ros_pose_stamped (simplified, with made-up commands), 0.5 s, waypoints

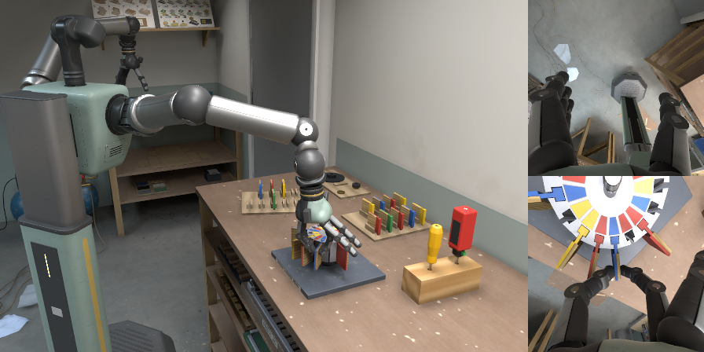R -37 -853 109, 1 -11 -99, 0 -99 11, 2, tips 0 -9 145, 23 104 128, 0 11 146, -23 104 128. L 606 239 375, 0 0 -100, 0 -100 0, 126, tips 0 76 145, 23 -74 147, 0 -74 147, -23 -74 147. Base. Camera -987 -1121 678, 86 38 -35, 40 -92 -1
right_pose: {position: {x: -0.0370, y: -0.8526, z: 0.1085}, orientation: {x: 0.998, y: 0.000, z: 0.006, w: 0.055}}
right_gripper: {position: 0.0025}
right_thumb: {thumb_x: 0.0000, thumb_y: -0.0093, thumb_z: 0.1449}
right_index: {index_x: 0.0230, index_y: 0.1038, index_z: 0.1281}
right_middle: {middle_x: 0.0000, middle_y: 0.0108, middle_z: 0.1464}
right_ring: {ring_x: -0.0230, ring_y: 0.1038, ring_z: 0.1281}
left_pose: {position: {x: 0.6056, y: 0.2387, z: 0.3751}, orientation: {x: -1.000, y: 0.000, z: 0.001, w: 0.001}}
left_gripper: {position: 0.1261}
left_thumb: {thumb_x: 0.0000, thumb_y: 0.0757, thumb_z: 0.1449}
left_index: {index_x: 0.0230, index_y: -0.0741, index_z: 0.1465}
left_middle: {middle_x: 0.0000, middle_y: -0.0741, middle_z: 0.1465}
left_ring: {ring_x: -0.0230, ring_y: -0.0741, ring_z: 0.1465}
base: {forward: 0.0000, left: 0.0000, turn_left: 0.000}

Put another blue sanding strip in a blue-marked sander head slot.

right_pose: {position: {x: -0.0371, y: -0.8524, z: 0.1042}, orientation: {x: 0.998, y: 0.000, z: 0.006, w: 0.055}}
right_gripper: {position: 0.0002}
right_thumb: {thumb_x: 0.0000, thumb_y: -0.0098, thumb_z: 0.1446}
right_index: {index_x: 0.0230, index_y: 0.1034, index_z: 0.1284}
right_middle: {middle_x: 0.0000, middle_y: 0.0103, middle_z: 0.1464}
right_ring: {ring_x: -0.0230, ring_y: 0.1034, ring_z: 0.1284}
left_pose: {position: {x: 0.6058, y: 0.2389, z: 0.3749}, orientation: {x: -1.000, y: 0.000, z: 0.001, w: 0.001}}
